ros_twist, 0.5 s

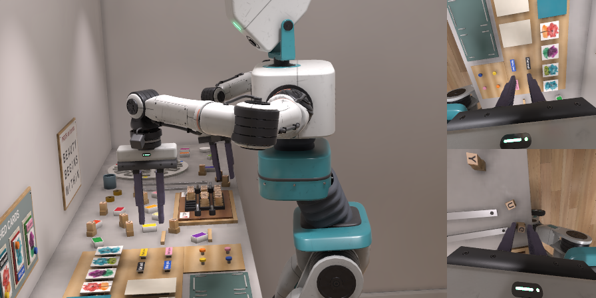R 266 -297 857, -12 1 -99, -99 12 12, 32. L 359 380 942, 0 0 -100, 99 15 0, 31. Base. Camera 24 1797 1422, 11 -97 -22, -99 -11 -4

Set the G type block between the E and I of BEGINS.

right_twist: {linear: {x: -0.001, y: 0.000, z: -0.005}, angular: {x: 0.00, y: 0.01, z: 0.00}}
right_gripper: {position: 0.013}
left_twist: {linear: {x: 0.000, y: 0.000, z: 0.000}, angular: {x: 0.00, y: 0.00, z: 0.00}}
left_gripper: {position: 0.031}
cmd_vel: {linear: {x: 0.000, y: 0.000}, angular: {z: 0.000}}
